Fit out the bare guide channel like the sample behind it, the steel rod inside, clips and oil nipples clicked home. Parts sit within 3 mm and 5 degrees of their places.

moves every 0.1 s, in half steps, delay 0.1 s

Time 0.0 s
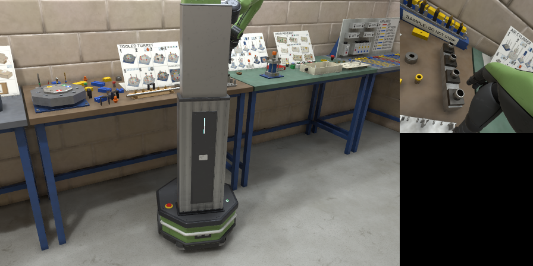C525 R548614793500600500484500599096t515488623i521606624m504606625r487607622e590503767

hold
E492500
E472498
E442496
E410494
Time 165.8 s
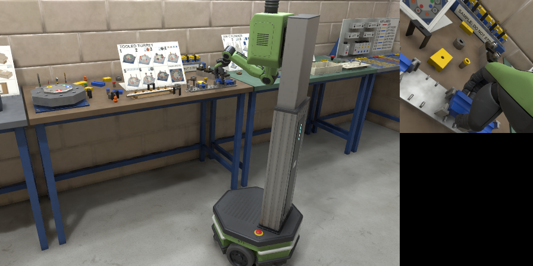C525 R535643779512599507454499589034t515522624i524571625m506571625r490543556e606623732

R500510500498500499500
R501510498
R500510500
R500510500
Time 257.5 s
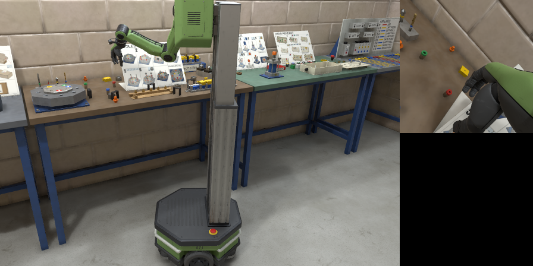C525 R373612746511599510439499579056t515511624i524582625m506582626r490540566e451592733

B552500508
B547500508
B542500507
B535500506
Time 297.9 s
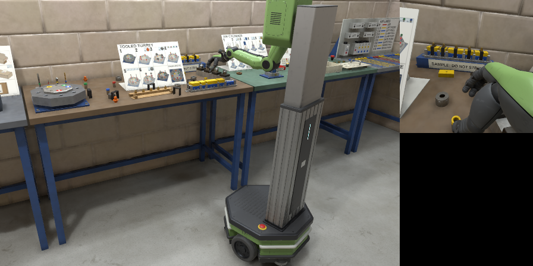C525 R517631809446584508478477595056t515511624i524582625m507582625r490541566e604603728

B569499482
B567499482
B564499483
B560499485
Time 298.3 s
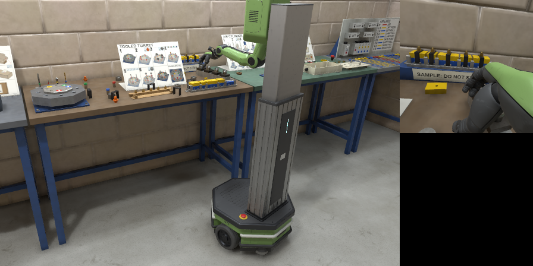C525 R504631835447584511483477596056t515511624i524582625m507582625r490541566e587603749

B554499486
B547499488
B539499491
B530500493
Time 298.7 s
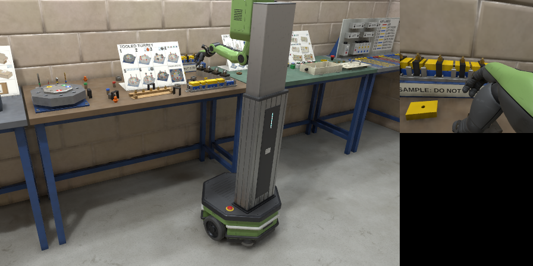C525 R495632855448584513487477596056t515511624i524582625m507582625r490541566e574603767

B520500496
B510500497
hold
hold
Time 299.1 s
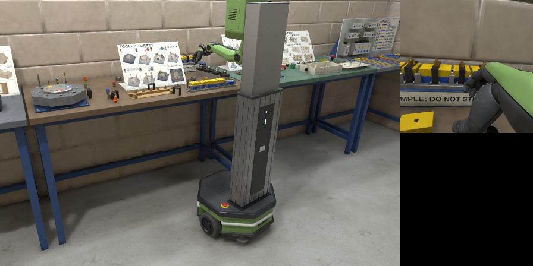C525 R493631861448584513488477597056t515511624i524582625m507582625r490541566e569603774

hold
hold
hold
hold
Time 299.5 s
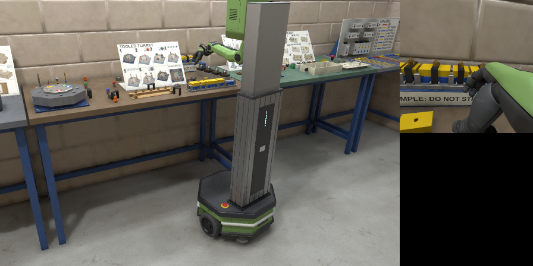C525 R493631861448584514488477597056t515511624i524582625m507582625r490541566e569603774

hold
R498496498t500501500i500499500m500499500
R482488501500496498500
R460478501498492496500
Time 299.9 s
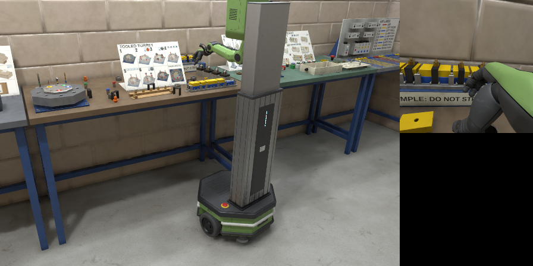C525 R493631861448584513488477597055t515511624i524582625m507582625r490541566e569603774

R432472498493486488500
R408474492487480481500
R403482488484476475500
R413496483482474473500
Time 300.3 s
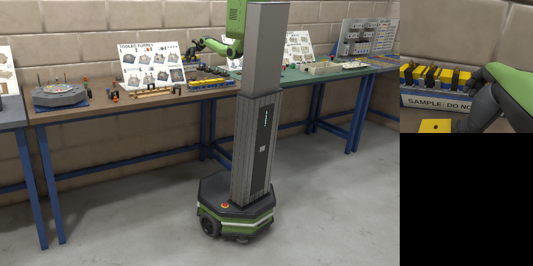C525 R477626860456590502474485596054t516512624i524581625m507581625r490541566e556597779

R443508480485480477500
R473518482489488485500
R493514490495494492500
hold
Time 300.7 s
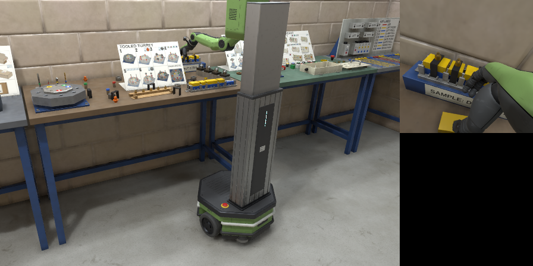C525 R467628855471595488461500592054t516512624i524581625m507581625r490541566e543586786

hold
hold
R500506500
R502518500e500518500
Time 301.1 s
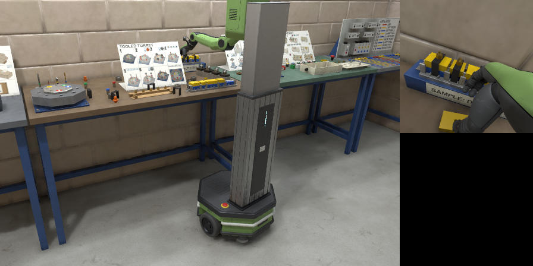C525 R467629855471595488461500592054t516512624i524581625m507581625r490541566e543585786

R502534500e500536500
R500544500e500544500
R498542502e500542500
R498534500e500540500
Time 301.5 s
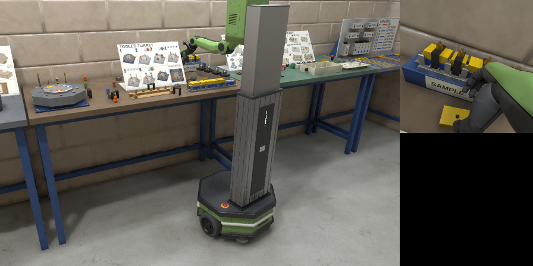C525 R467636855471595488461500592054t516512624i524581625m507581625r490541566e543591786

R500518498e500524500
Re500508500
hold
hold
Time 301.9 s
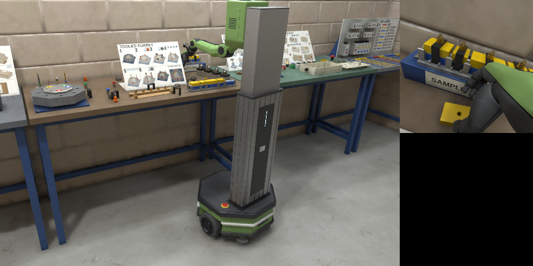C525 R467639855471595488461500592054t516512624i524581625m507581625r490541566e543596786

hold
R496518502
R494534502
R496540500500498498500
R498538500
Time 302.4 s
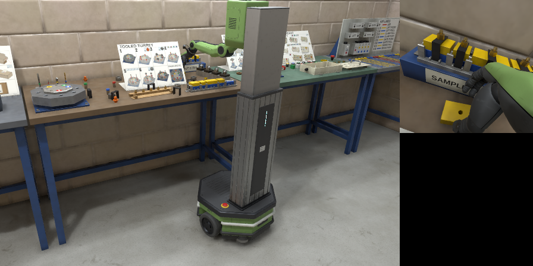C525 R467643855471595488461500592054t516512624i524581625m507581625r490541566e542595786

R500534500
R500532502t499504500i500496500m499497500
R498530502t499505500i500495500m499495500
Rt500505500i500495500m499495500
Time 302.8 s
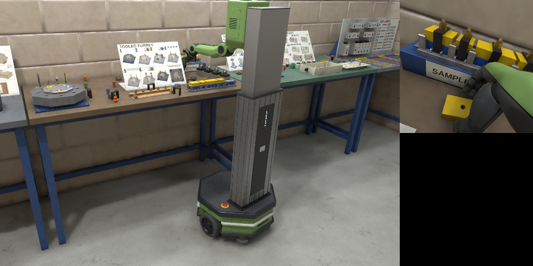C525 R467648855471595490460498592051t515513624i524580626m508577625r490541566e542595787

Rt500504500i500495500m500501500
Rt500499500i500495500
Rt500499500i500495500
Ri500495500
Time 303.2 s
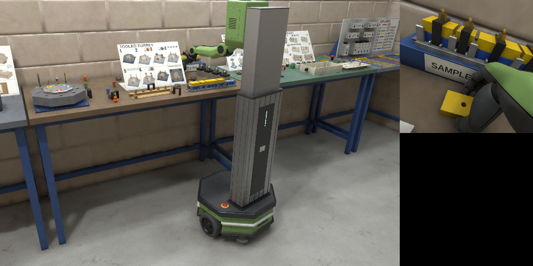C525 R467651855472595488460500592042t515516624i524572626m506574625r490541566e542594787

Ri500494500
Ri500494500
Ri500497500
Rt501512498i499496498m500496499r500500499
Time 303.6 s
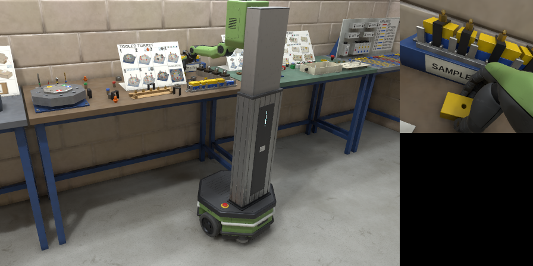C525 R467651855472595488460500592041t515515624i524567626m506574625r490541566e542595787

Rt502524496i498492497m500491498r500500497
R498496502t503531492i498487495m500488496
R500484500t503527493i498484495r500500497
R502470498t503528493i498482495m499489497r500500497
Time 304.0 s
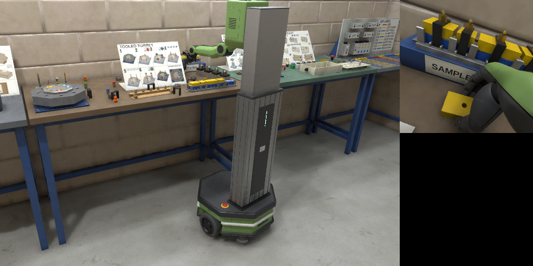C525 R467651856472595488460500592035t515519624i524568625m506571624r490541563e542594787

R504460496
R508452495t503528492r500500497
R514442493
R521434489498502500500t503529492r500501497
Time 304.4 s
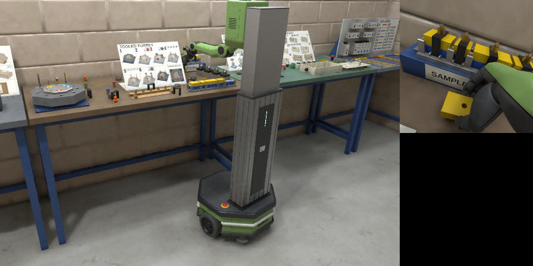C525 R468642855472595488460500592035t515519624i524567626m506570625r490541559e544597785

R534436476488512501500
R549446461478522501500
R564462446468530498500r500501499
R574478435460536493500
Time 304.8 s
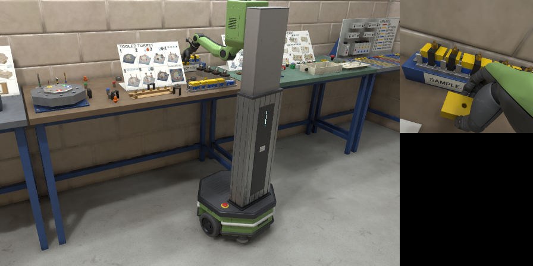C525 R475630850470594483468507594035t515519624i524567626m506570625r490542557e547601783

R577494429459538489500
R572506432461536488500
R555516449469526486500
R534522468479516489500
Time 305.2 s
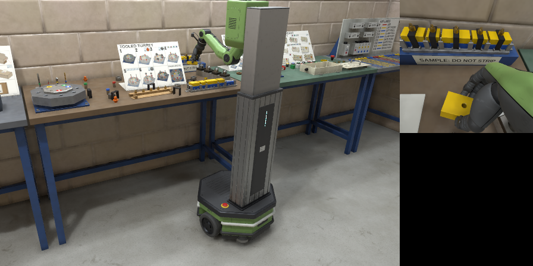C525 R491627835468588465494535594035t515519624i524567626m506570625r490543556e553607778

R515516485
hold
R500500500498500498500
hold
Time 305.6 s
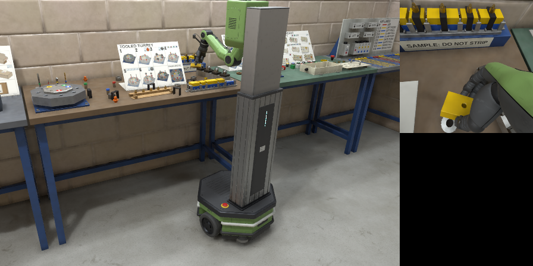C525 R496630831470586459503543590035t515519624i524567626m506570625r490543556e554608777

hold
hold
R500492500e500494498
R500480500e500480498
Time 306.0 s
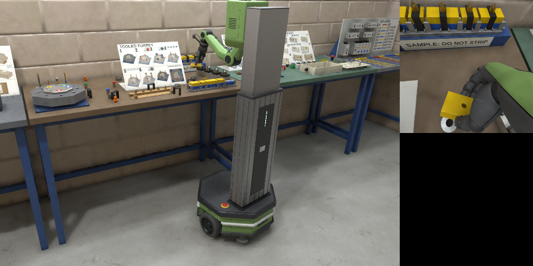C525 R496630831470586459503544590035t515519624i524567626m506570625r490543556e554608777

R500466500e500466498
R500456498e500458500
R500446498e498456502
R498450500e498458502
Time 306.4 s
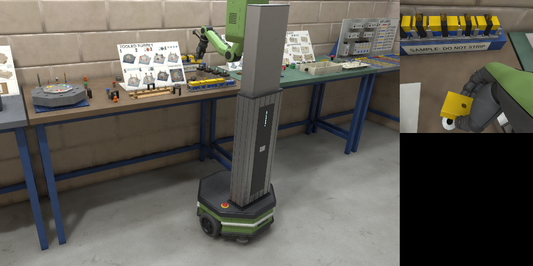C525 R496622831470586459503544590035t515519624i524567626m506570625r490543556e554602777

R498456500e500460500
R500460500e500460498
R500460500e500460498
R500460500e500460498
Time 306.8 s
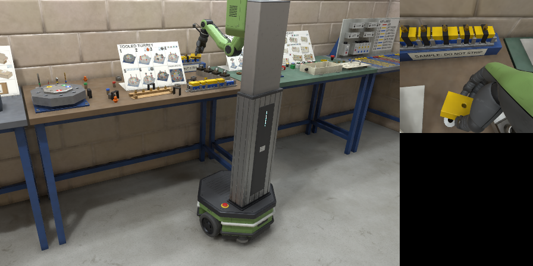C525 R496612831470586459503544590035t515519624i524567626m506570625r490543556e554592778

R500460500t502529492r500501499e500460498
R500460500e500460498
R500460500e500460498
R500458498e500460498
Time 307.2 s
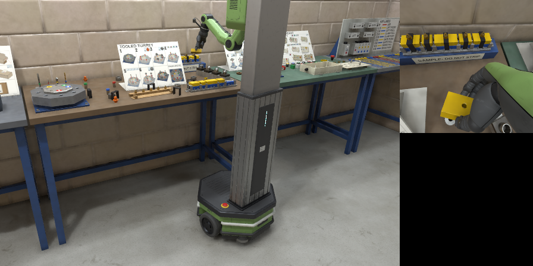C525 R496603831470586459503544590035t514519624i524567626m506570625r490544556e554584778

R500462498e500460498
R498472500e502462496
R498486500e502478496
hold
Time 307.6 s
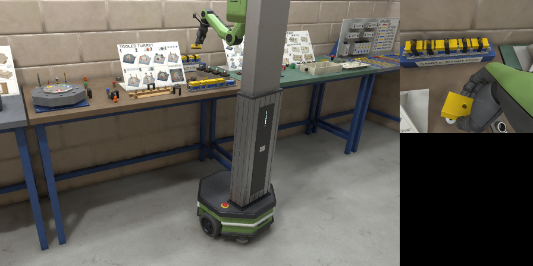C525 R495596831470586459503544590034t513519624i524568626m506570625r490544555e554575778

hold
hold
hold
Rt506528492m500489496
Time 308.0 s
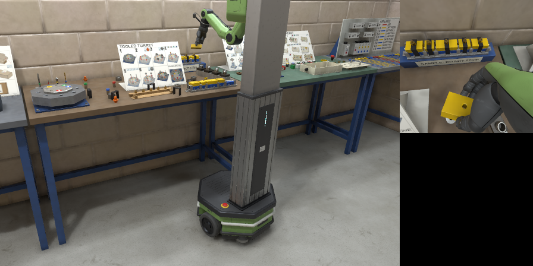C525 R495596831470586459503544590034t513519624i524568626m506570625r490544555e554574777

B497500505
B491500515
B483500530
B476499544
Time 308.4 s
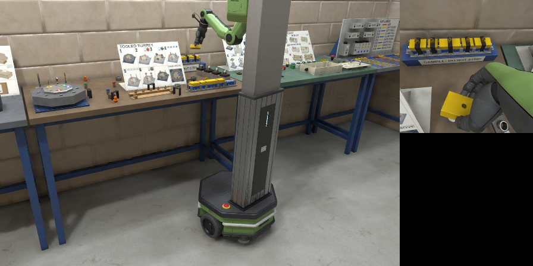C525 R493597828471586458501544590034t514519624i524568626m506570624r490544555e554574776

R501496494 B470498556
B464498564
R500498498 B461498569
B459497573
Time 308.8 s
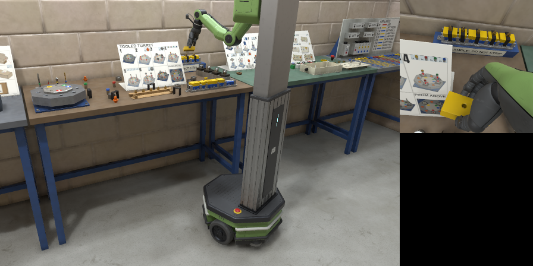C525 R482597803479586453485544588034t514519624i524568626m506570624r490544555e551574764

R502498499 B459497575
B460497571
B463498565
B467498557
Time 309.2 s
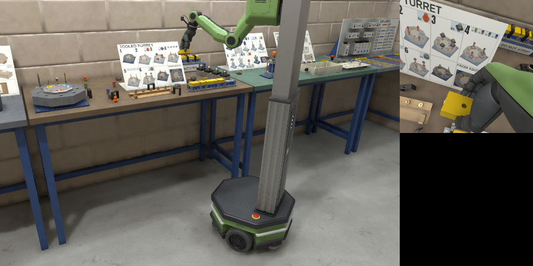C525 R475596769490586450466544583034t514519624i524568626m506570624r490544555e550574747

B473498548
R499500502 B480499536
R499500502500500500500 B488499520
R498502503
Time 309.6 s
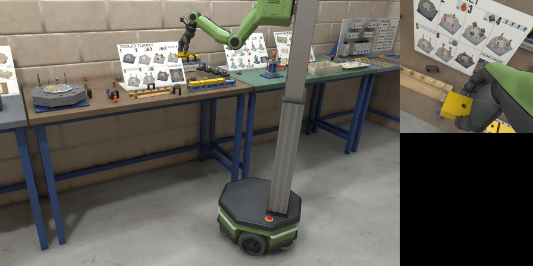C525 R475596749496586449456544578034t514519624i524568626m506570624r490544555e552574736

R498502503
hold
hold
hold
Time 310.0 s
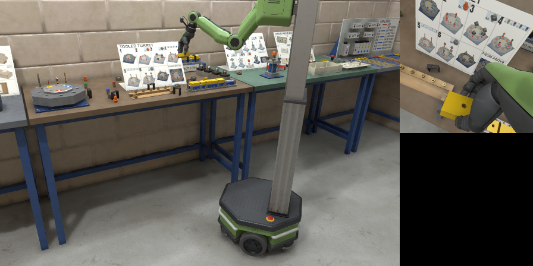C525 R474597750497586449455544578034t514519624i524568626m506570624r490544555e552574735

R504498501502502501500
R515498513506506509500
R532498530509512519500
R562502547516518529500
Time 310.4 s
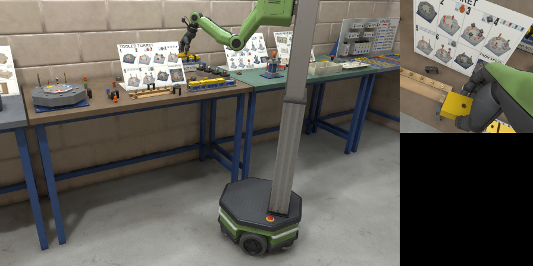C525 R476596751491587452456540580034t514519624i524568626m506570624r490544555e555576735

R589508558523522534500
R606514561526518533500
R611516558527512527500
R609522554526506519500
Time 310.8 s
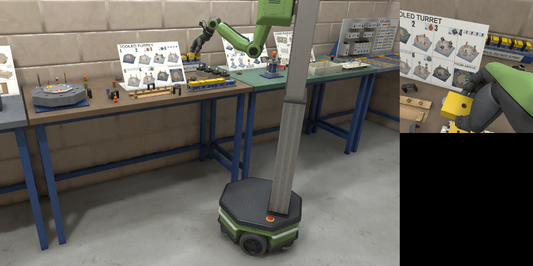C525 R494598764465589470461515591034t514519624i524568626m506570624r490544555e581586739

R606528551526500511500
R604534550525494503500
R604540547522490496500
R603548545517488490500
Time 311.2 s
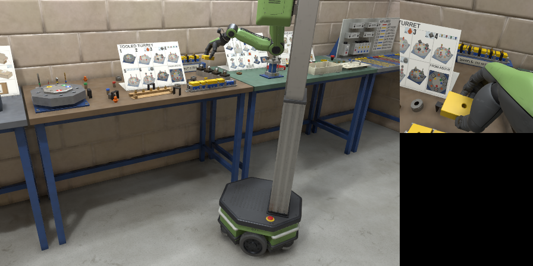C525 R517605776459590486459495591034t514519624i524568626m506570624r490544555e616582751

R599556541513488485500
R591568538507492483500
R583576535499498484500
R572584527493508485500
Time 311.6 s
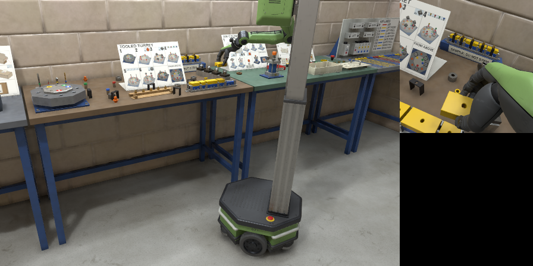C525 R541620786471595490452494587034t514519624i524568626m506570624r490544555e640564766

R559586520491516489500
R540572509490518493500t505528492i497481494m500490497
R525554503492514494500
R510528500495508497500
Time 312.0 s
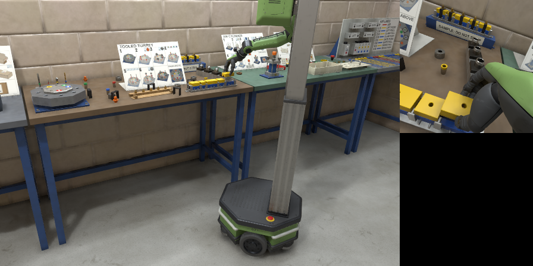C525 R550636788475596486462503592034t515519624i524568626m506569625r490544555e642566761

R502508501498504499500
hold
hold
R500502500502490504500
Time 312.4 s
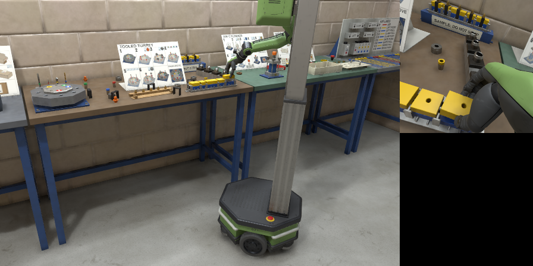C525 R551637789475596486463504593034t516519624i523568626m506569625r490544555e642566761

R500504500504482508500
R502508501
R500508500502496501500
Rt502529492m500491497
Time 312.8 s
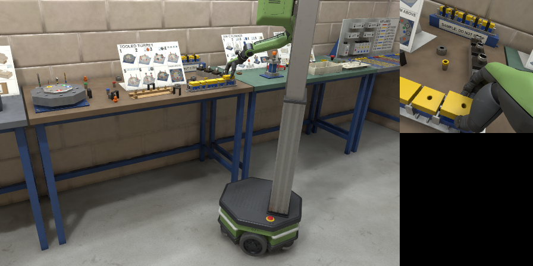C525 R551639789473595485456501590034t516519624i523568626m506569625r490544555e643565762

R498502499
hold
hold
hold
R500504500499502502500
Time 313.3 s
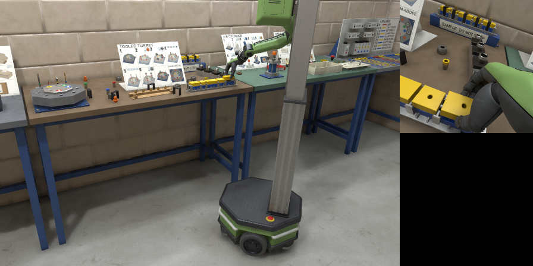C525 R550639789474595486455501590034t514519624i523568626m507569625r490544555e642566761

R500508500497506500500
R500508497
R498506499
R500506500
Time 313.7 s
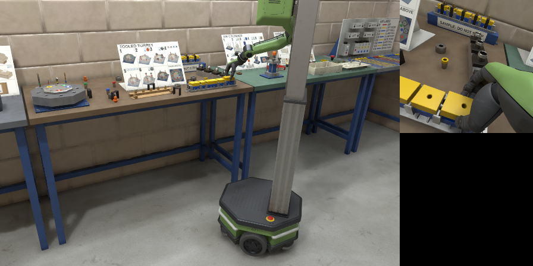C525 R550641789473595485458502591034t514519624i523568626m507569625r490544555e642567760

R500506500
hold
R500500500
hold
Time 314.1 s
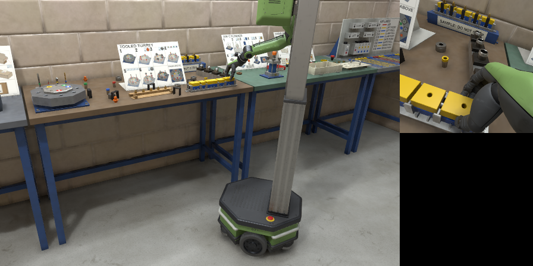C525 R550642789473595485458503591034t515519624i523568626m507569625r490544555e641568759

hold
R500506500
R500510500501498498500t503522495i499486496m499493498
R500508500t501508499i500495499m500498499
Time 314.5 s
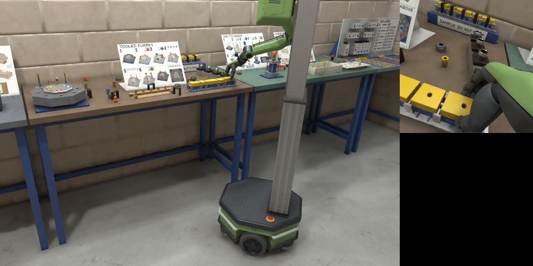C525 R550642789473595485458503591034t515519624i523568626m507569625r490544555e641568759

Rt500499500i500501500m500501500
Rt500498500i499502500m500502500
Rt500498500i499504500m500504501
Rt500497500i500504500m500505500
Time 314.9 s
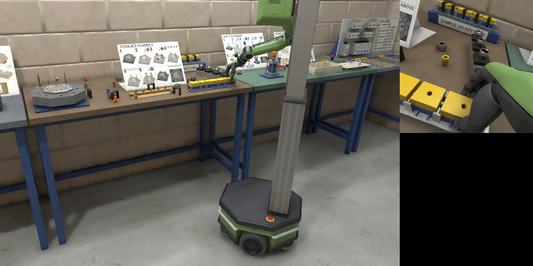C525 R550643789474595485457502590039t515516624i524569626m506570625r490544555e641568759

Ri500507500m500505500r500498504
Rt500500499m500503500r500497506
R500496500t500499500i500506500m500504501r500498507
R500480500t500495500i500508499m500508500r500499506
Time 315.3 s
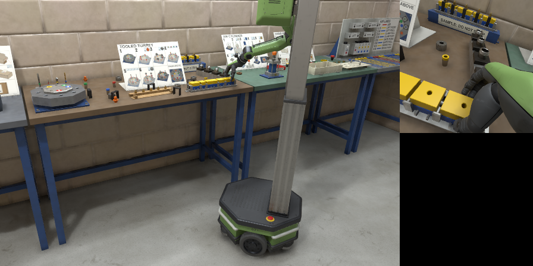C525 R551643789474595485457502590047t515514624i523577626m506576625r490541560e641568759

R500464500
R500458500502500501500i500504500r500500502
R501462498r500500501
R500478497r500500501
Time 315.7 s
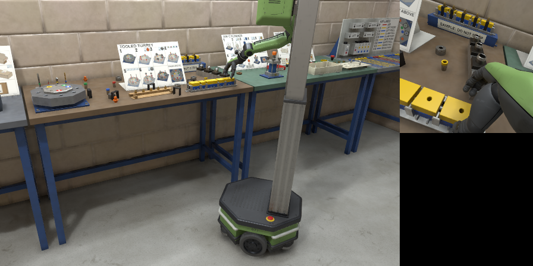C525 R551637789473595486457502590059t515510624i523584625m506584625r490540565e643565762

R498492499
hold
hold
hold
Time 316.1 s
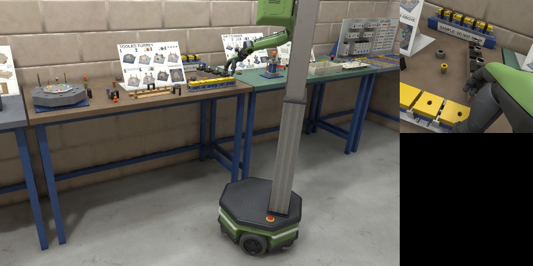C525 R550634789473595486457501590060t515509624i523584626m506584625r490540566e644563764

B499500505
B497500515
B495500526
R498500499 B494500535
